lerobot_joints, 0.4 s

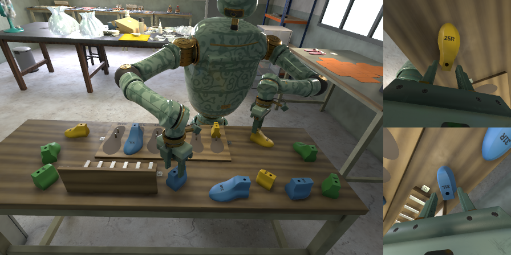R joints 92 62 -81 86 -130 107 50, 552 -413 81, 0 0 -100, 87 50 0, 48. L joints 85 17 -82 113 116 -124 -14, 412 20 67, 0 0 -100, 50 -86 0, 43. Torso joints 209. Base. Camera 1017 -551 590, -76 31 -57, 35 94 5
{"right_j1.pos": 91.7, "right_j2.pos": 61.8, "right_j3.pos": -80.6, "right_j4.pos": 86.1, "right_j5.pos": -129.6, "right_j6.pos": 106.8, "right_j7.pos": 50.2, "right_grip.pos": 44, "left_j1.pos": 84.6, "left_j2.pos": 17.2, "left_j3.pos": -81.6, "left_j4.pos": 113.2, "left_j5.pos": 116.2, "left_j6.pos": -123.5, "left_j7.pos": -13.7, "left_grip.pos": 39, "t1.pos": 209.2, "forward.pos": 0.0, "left.pos": 0.0, "turn_left.pos": 0.0}

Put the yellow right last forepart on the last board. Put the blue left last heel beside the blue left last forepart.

{"right_j1.pos": 89.1, "right_j2.pos": 61.8, "right_j3.pos": -80.1, "right_j4.pos": 86.0, "right_j5.pos": -129.4, "right_j6.pos": 103.7, "right_j7.pos": 51.6, "right_grip.pos": 8, "left_j1.pos": 82.2, "left_j2.pos": 17.2, "left_j3.pos": -82.0, "left_j4.pos": 112.4, "left_j5.pos": 113.1, "left_j6.pos": -122.8, "left_j7.pos": -15.2, "left_grip.pos": 3, "t1.pos": 209.2, "forward.pos": 0.0, "left.pos": 0.0, "turn_left.pos": 0.0}
